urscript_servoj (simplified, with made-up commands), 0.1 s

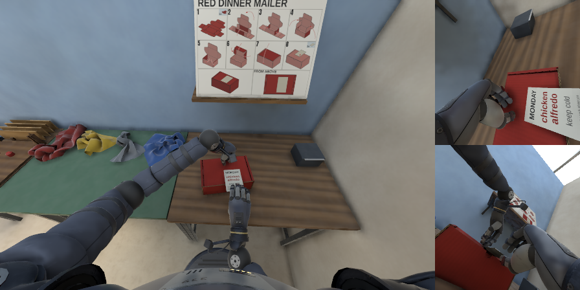R joints -28 9 -38 106 51 49 -67, 380 -65 979, 91 -8 -40, 40 4 91, 13, tips 15 33 124, 21 61 126, 4 60 125, -12 61 121, -27 63 109. L joints 43 12 -55 91 37 -74 11, 526 -39 971, -7 6 -100, -70 71 9, 16, tips 15 -32 125, 21 -63 126, 4 -62 125, -13 -62 122, -28 -65 109. Torso joints 836. Base. Head 1 49. Camera 127 1 1544, 66 1 -75, 1 -100 0
right: servoj([-0.4815, 0.1559, -0.6703, 1.8582, 0.8908, 0.8465, -1.1636])
right: rq_move(221)
right: set_thumb([0.015, 0.033, 0.124])
right: set_index([0.021, 0.061, 0.126])
right: set_middle([0.004, 0.060, 0.125])
right: set_ring([-0.012, 0.061, 0.121])
right: set_little([-0.027, 0.063, 0.109])
left: servoj([0.7527, 0.2163, -0.9672, 1.5824, 0.6381, -1.2977, 0.1993])
left: rq_move(213)
left: set_thumb([0.015, -0.032, 0.125])
left: set_index([0.021, -0.063, 0.126])
left: set_middle([0.004, -0.062, 0.125])
left: set_ring([-0.013, -0.062, 0.122])
left: set_little([-0.028, -0.065, 0.109])
set_torso([0.836])
set_base([0.000, 0.000, 0.0000])
set_head([0.0120, 0.8497])

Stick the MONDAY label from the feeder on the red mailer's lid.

right: servoj([-0.4783, 0.1541, -0.6680, 1.8568, 0.8934, 0.8426, -1.1647])
right: set_index([0.020, 0.062, 0.125])
right: set_ring([-0.012, 0.061, 0.122])
left: servoj([0.7508, 0.2160, -0.9712, 1.5698, 0.6369, -1.2979, 0.1953])
left: rq_move(208)
left: set_thumb([0.015, -0.032, 0.124])
left: set_index([0.021, -0.067, 0.127])
set_base([0.000, 0.000, 0.0005])
set_head([0.0093, 0.8497])
